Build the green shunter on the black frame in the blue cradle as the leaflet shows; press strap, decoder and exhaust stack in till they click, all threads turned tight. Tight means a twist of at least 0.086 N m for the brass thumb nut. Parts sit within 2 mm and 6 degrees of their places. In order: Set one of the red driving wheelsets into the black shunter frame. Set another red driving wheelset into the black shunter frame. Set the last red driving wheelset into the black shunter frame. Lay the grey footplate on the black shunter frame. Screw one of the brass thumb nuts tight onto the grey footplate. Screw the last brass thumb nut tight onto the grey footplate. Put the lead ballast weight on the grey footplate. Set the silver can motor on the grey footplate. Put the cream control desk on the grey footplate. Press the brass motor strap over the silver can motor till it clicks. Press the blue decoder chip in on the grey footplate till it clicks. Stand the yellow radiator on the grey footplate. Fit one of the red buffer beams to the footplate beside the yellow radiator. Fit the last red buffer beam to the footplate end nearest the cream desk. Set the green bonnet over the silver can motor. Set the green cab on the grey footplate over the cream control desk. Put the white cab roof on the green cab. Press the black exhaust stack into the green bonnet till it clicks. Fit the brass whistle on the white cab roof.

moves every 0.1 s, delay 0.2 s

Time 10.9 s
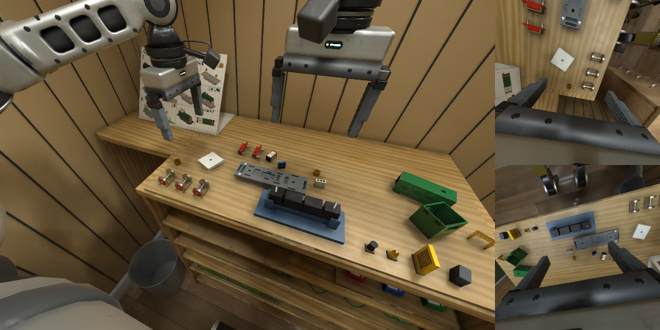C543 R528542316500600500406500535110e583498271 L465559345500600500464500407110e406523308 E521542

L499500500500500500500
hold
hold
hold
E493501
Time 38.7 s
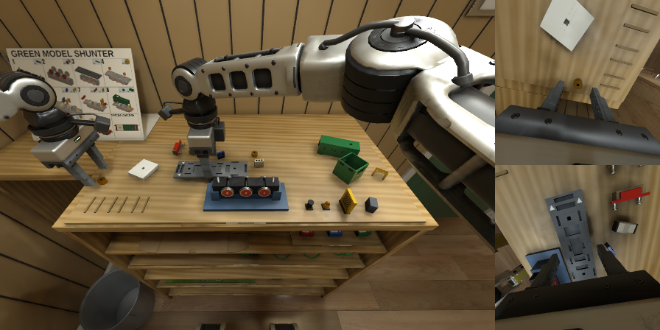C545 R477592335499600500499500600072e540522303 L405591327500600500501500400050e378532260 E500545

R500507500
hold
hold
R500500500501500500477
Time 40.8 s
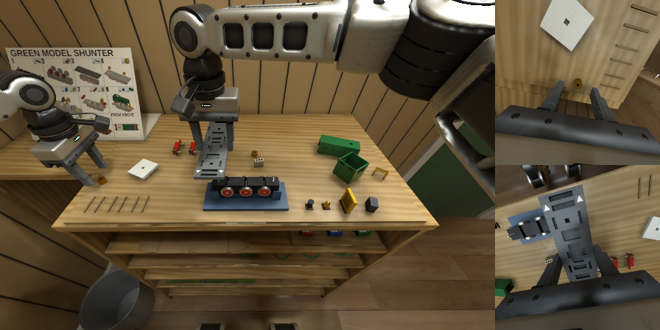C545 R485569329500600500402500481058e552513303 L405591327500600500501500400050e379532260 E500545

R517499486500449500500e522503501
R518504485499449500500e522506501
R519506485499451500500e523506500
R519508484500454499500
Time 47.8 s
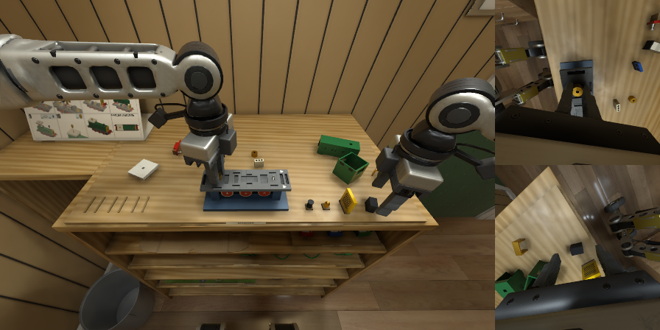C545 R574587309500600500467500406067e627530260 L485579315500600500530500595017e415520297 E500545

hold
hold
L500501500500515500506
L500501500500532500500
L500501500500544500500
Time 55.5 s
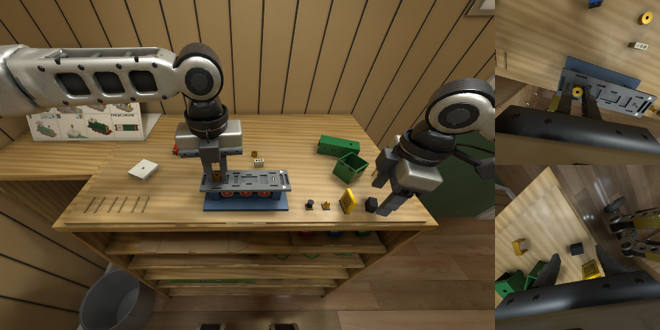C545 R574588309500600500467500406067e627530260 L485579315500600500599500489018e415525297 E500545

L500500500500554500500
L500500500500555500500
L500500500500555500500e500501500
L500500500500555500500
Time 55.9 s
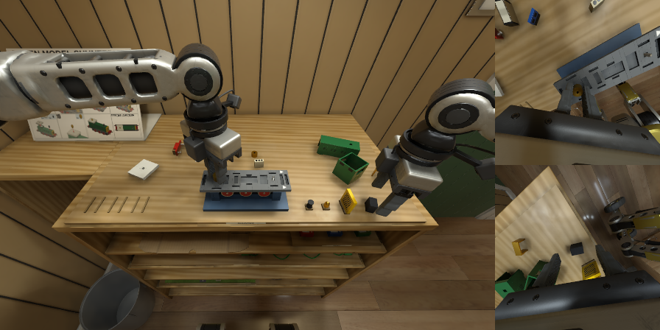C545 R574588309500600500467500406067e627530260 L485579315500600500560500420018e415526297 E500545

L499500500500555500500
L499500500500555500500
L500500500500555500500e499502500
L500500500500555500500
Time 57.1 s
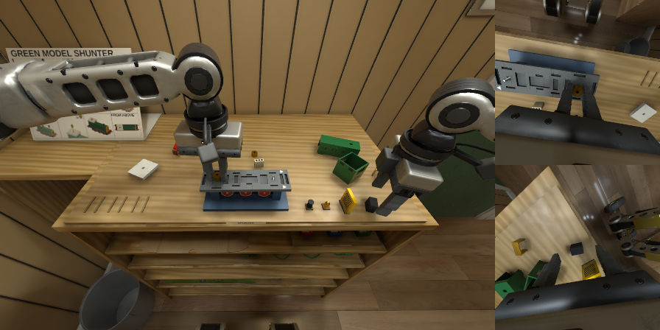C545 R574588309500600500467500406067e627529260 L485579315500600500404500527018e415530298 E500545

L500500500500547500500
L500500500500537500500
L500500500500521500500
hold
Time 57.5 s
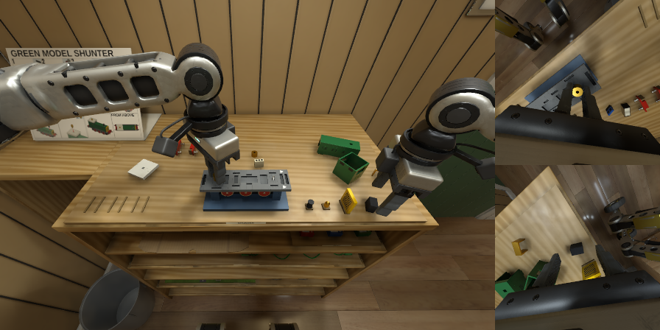C545 R574588309500600500467500406067e627530260 L485579315500600500447500585018e415530298 E500545

L500500500500501500500
hold
L500500500500498500510
L500500500500485500508e498495499
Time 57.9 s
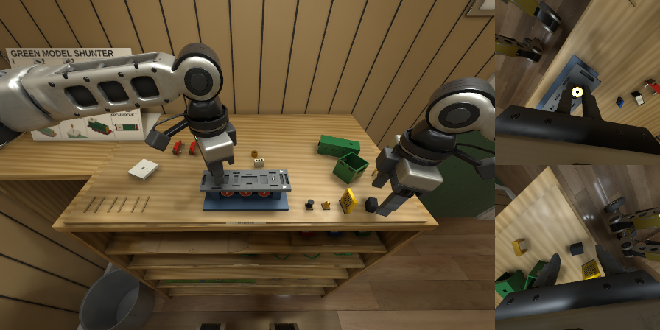C545 R574588309500600500467500406067e627530260 L485579315500600500458500591018e415531298 E500545

L500500500500470500500
L500500500500458500500
L500500500500450500500
L500500500500446500500
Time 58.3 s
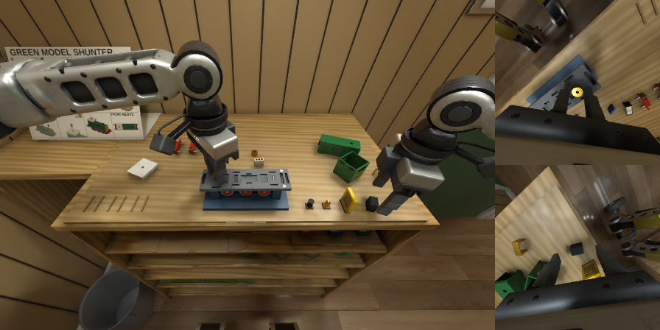C545 R574587309500600500467500406067e627529260 L485579315500600500426500567026e415529298 E500545

L500500500500445500500e500497500
L500500500500445500500
L500500500500445500500
L500501500500445500500e501497500
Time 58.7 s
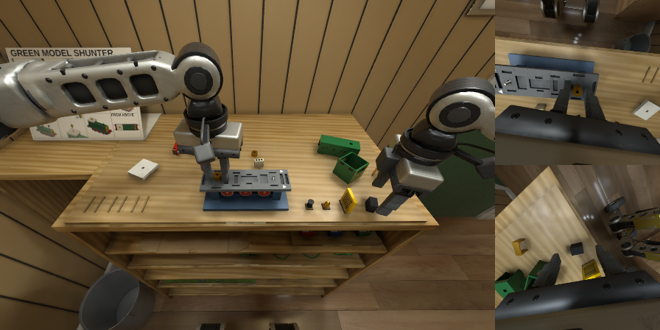C545 R574588309500600500467500406067e627530260 L485580315500600500400500491026e415529298 E500545

L500500500500445500500
L500499500500445500500
L500500500500445500500e501497500
L500500500500446500500
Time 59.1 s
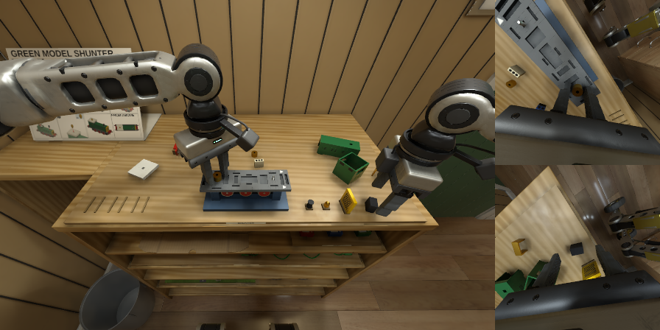C545 R574588309500600500467500406067e627530260 L485579315500600500439500420026e415528298 E500545

L500500500500446500500
L500500500500445500500e501496500
L500500500500445500500
L500500500500445500500
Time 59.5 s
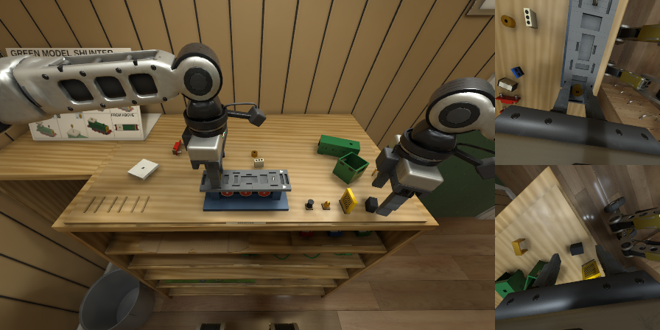C545 R574587309500600500467500406067e627529260 L485579315500600500517500401026e415527297 E500545

L500500500500445500500e499494499
L500500500500445500500
L500500500500445500500
L500500500500446500500
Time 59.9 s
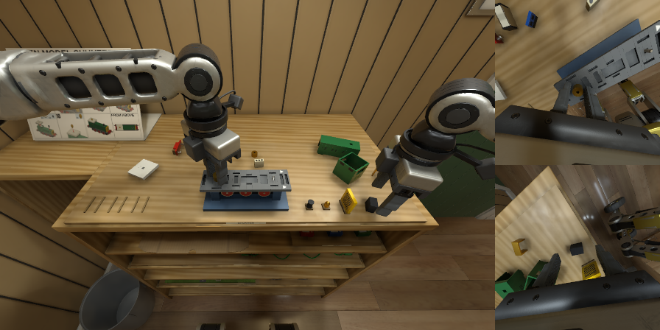C545 R574588309500600500467500406067e627530260 L485579315500600500584500446026e415524297 E500545

L500500500500446500500e501496500
L500500500500445500500
L500500500500445499500
L500500500500445499500e500496499
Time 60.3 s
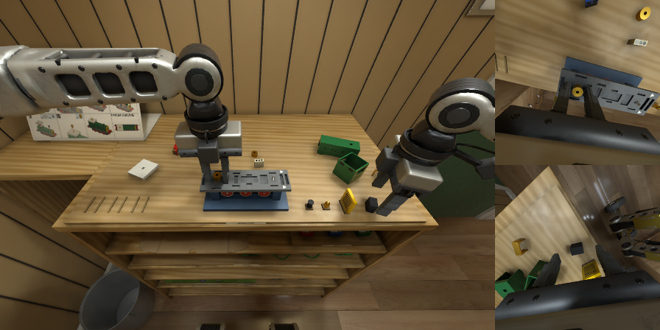C545 R574588309500600500467500406067e627530260 L485580315499600500597500525026e415524297 E500545

L500500500500446500500
L500500500500453500500
L500500500500463500500
L500500500500479500500
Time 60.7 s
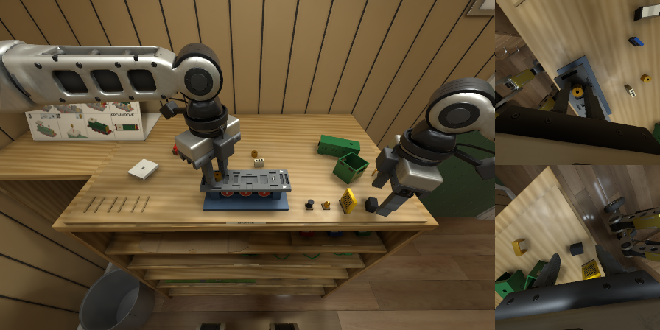C545 R574588309500600500467500406067e627530260 L485579315500600500551500586026e415522297 E500545

hold
hold
L500500500500515500488e501498500
L500500500500531500500
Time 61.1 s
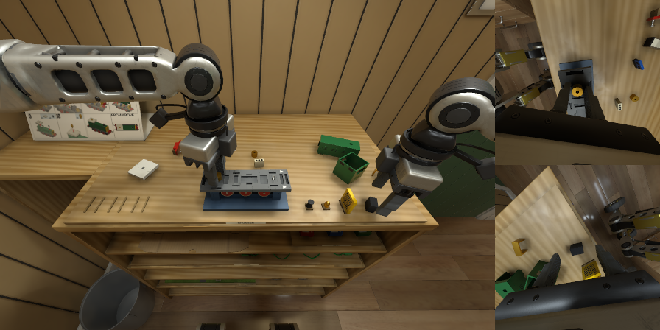C545 R574587309500600500467500406067e627530260 L485579315500600500534500594026e415522297 E500545

L500500500500543500500
L500500500500551500500
L500500500500554500500e499502500
L500500500500555500500
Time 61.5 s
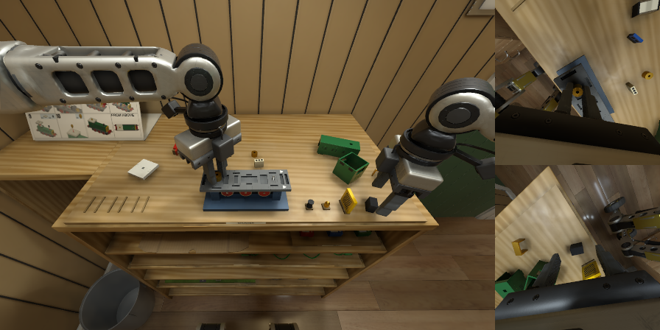C545 R574588309500600500467500406067e627530260 L485579315500600500581500558018e415523297 E500545

L500500500500555500500
L500500500500555500500
L500500500500555500500e500502500
L500500500500555500500
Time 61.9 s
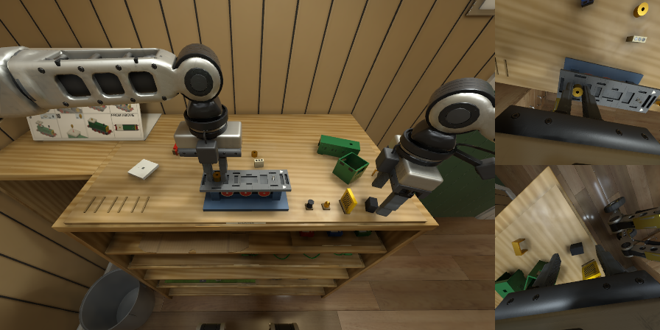C545 R574588309500600500467500406067e627530260 L485580315500600500598500479018e415525297 E500545

L500500500500555500500
L500500500500555500500
L500500500500555500500e499502500
L500500500500555500500
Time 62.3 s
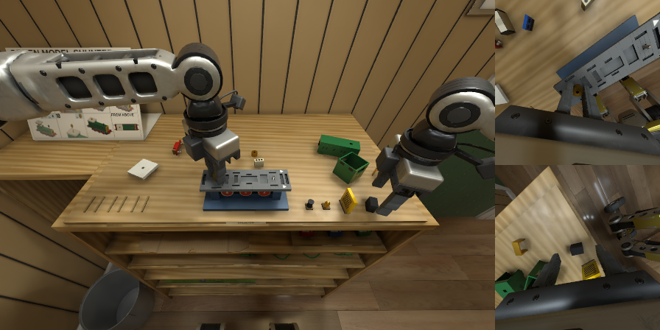C545 R574587309500600500467500406067e627529260 L485579315500600500551500414018e415526297 E500545

L500500500500555500500
L500500500500554500500
L500500500500554500500e500500500
L500500500500555500500
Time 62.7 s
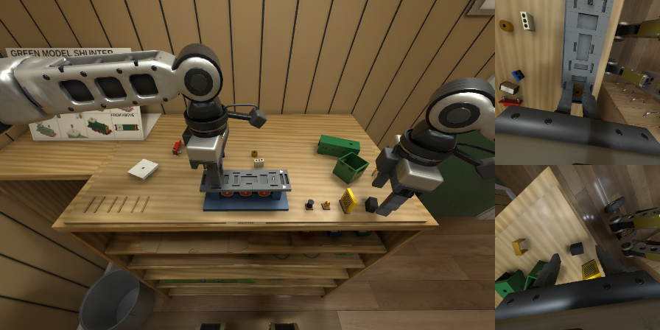C545 R574587309500600500467500406067e627529260 L485579315500600500471500404018e415528298 E500545

L500500500500555500500
L500500500500555500500
L500500500500555500500e500500500
L500500500500555500500
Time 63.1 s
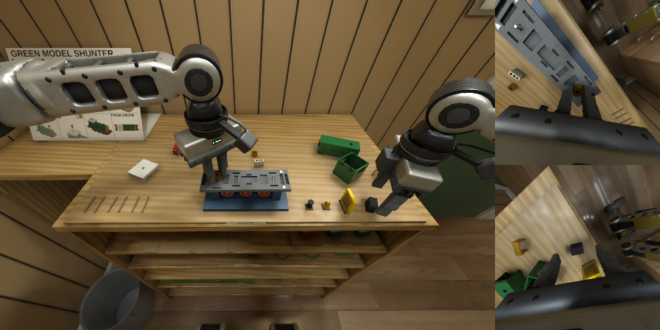C545 R574588309500600500467500406067e627530260 L485580315500600500410500456018e415529298 E500545

L500500500500555500500
L500500500500555500500
L500500500500555500500
L500500500500553500500e500501500
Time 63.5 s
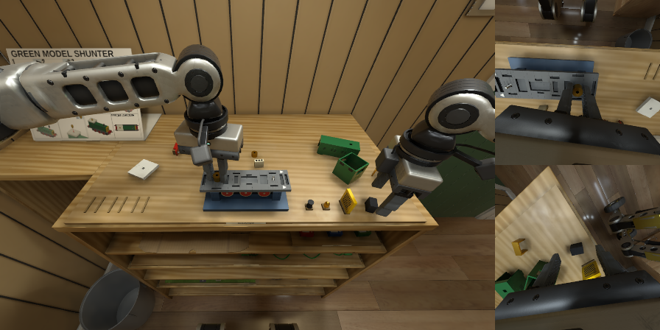C545 R574588309500600500467500406067e627530260 L485580315500600500407500537018e415530298 E500545

L500500500500547500500
L500500500500537500500
L500500500500521500500
L500500500500508500500
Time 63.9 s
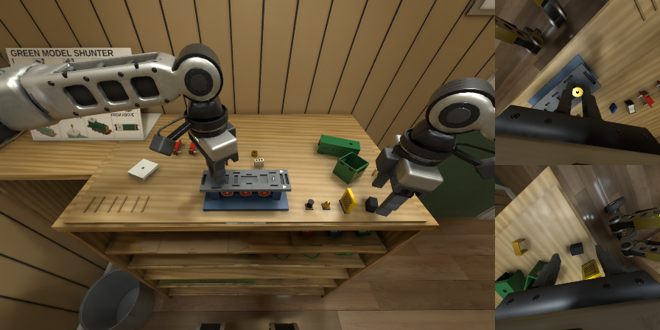C545 R574587309500600500467500406067e627529260 L485580315500600500452500588018e415530298 E500545

hold
hold
L500500500500484500510
L500500500500468500508e500497500
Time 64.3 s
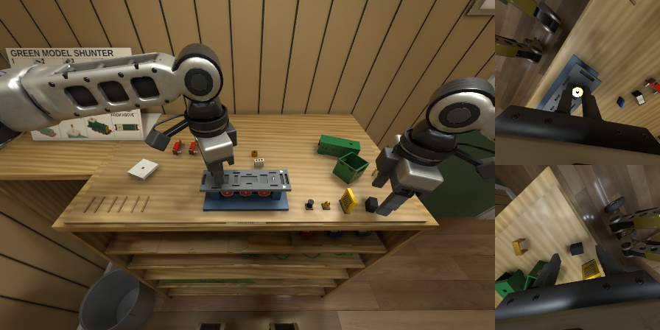C545 R574587309500600500467500406067e627529260 L485580315500600500459500591018e415531298 E500545

L500500500500457500500
L500500500500450500500
L500500500500446500500e498496499
L500499500500445500500
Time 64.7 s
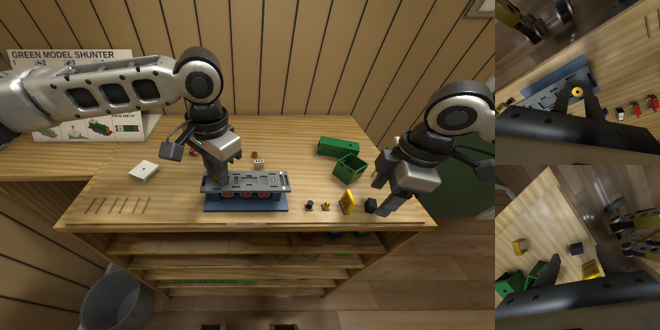C545 R574588309500600500467500406067e627530260 L485581315500600500414500551026e415531298 E500545

L500500500500445500500
L500500500500445500500
L500500500500445500500e501496500
L500500500500445500500
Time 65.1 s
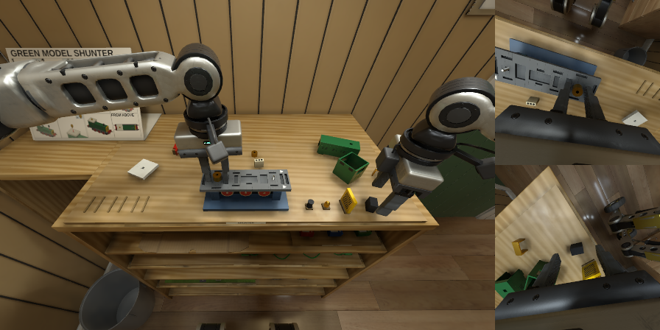C545 R574587309500600500467500406067e627529260 L485580315500600500404500471026e415529298 E500545

L500500500500445500500
L500500500500446500500
L500500500500446500500e501496500
L500500500500445500500
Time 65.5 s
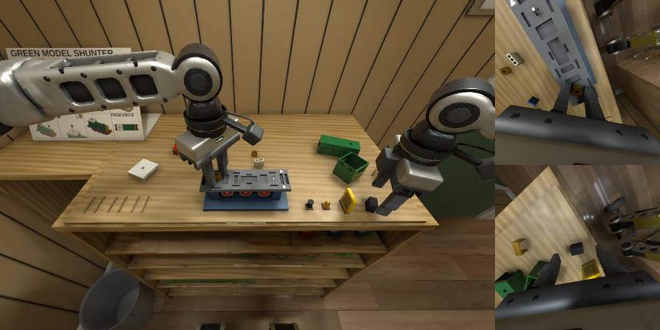C545 R574587309500600500467500406067e627529260 L485579315500600500456500410026e415528298 E500545

L500500500500445500500
L500500500500445500500e501496500
L500500500500445500500
L500500500500445500500
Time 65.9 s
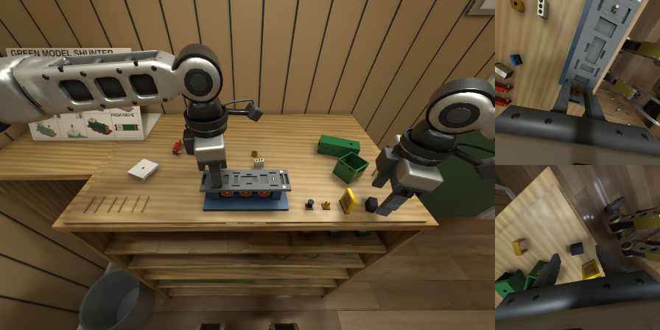C545 R574587309500600500467500406067e627529260 L485580315500600500537500407026e415526297 E500545

L500500500499445500500e501496500
L500500500499446500500
L500500500500446500500
L500500500501445500500e499495499
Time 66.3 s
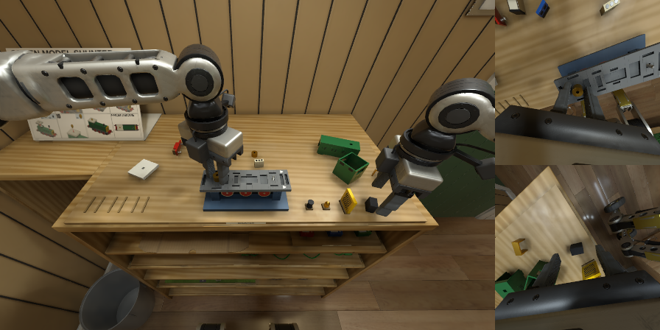C545 R574588309500600500467500406067e627530260 L485580315500600500593500464026e415525297 E500545

L500500500501445500500
L500500500500445500500
L500500500500445499500e500495499
L500500500500447500500
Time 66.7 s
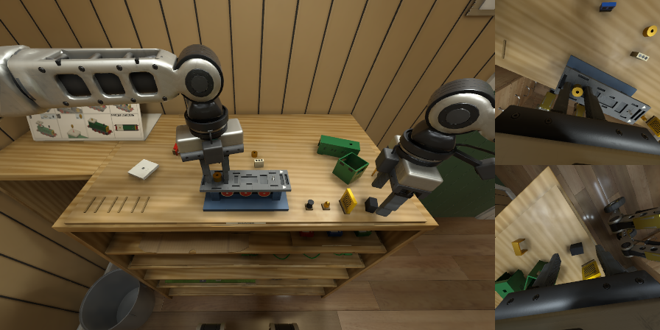C545 R574588309500600500467500406067e627530260 L485580315500600500590500544026e415524297 E500545

L500499500500453500500
L500500500500463500500
L499500500500479500500
L500500500500493500500
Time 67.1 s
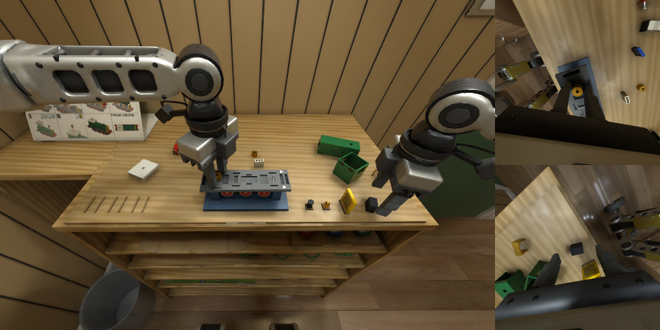C545 R574588309500600500467500406067e627530260 L485580315500600500541500591026e415522297 E500545

L500500500
hold
L500500500500503500489
L500500500500515500500
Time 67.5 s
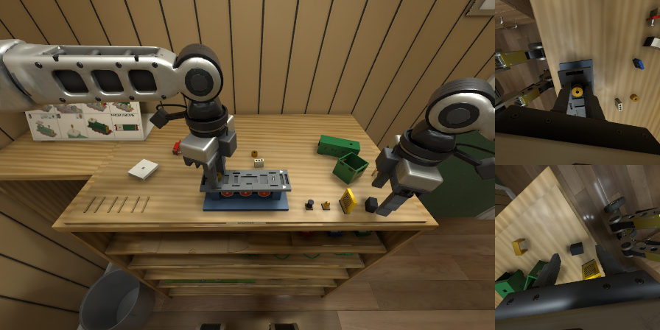C545 R574588309500600500467500406067e627530260 L485580315500600500535500594026e415522297 E500545

L500500500500529500500
L500500500500542500500e500501500
L500500500500551500496
L500500500500554500500
